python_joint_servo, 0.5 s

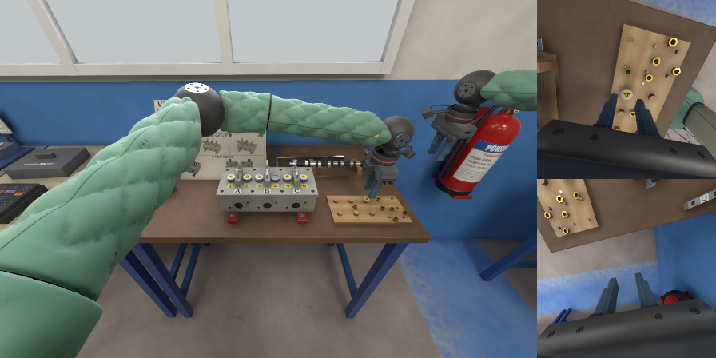R joints -45 114 38 100 105 -78 -65, 734 -562 152, 0 0 -100, 100 -1 0, 31. L joints 95 -5 -99 86 -85 81 0, 652 -340 63, 0 0 -100, -100 0 0, 31. Torso joints 562. Base. Head 0 39. Camera 148 -8 531, 77 0 -64, 0 -100 -1
right.servo_j([-0.781, 1.990, 0.665, 1.747, 1.825, -1.357, -1.133])
right.gripper.move(0.031)
left.servo_j([1.659, -0.086, -1.726, 1.498, -1.478, 1.410, -0.003])
left.gripper.move(0.031)
torso.move(0.562)
base.move(0.000, 0.000, 0.000)
head.move(0.000, 0.682)

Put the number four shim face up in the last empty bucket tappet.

left.servo_j([1.631, -0.091, -1.750, 1.491, -1.503, 1.387, -0.002])
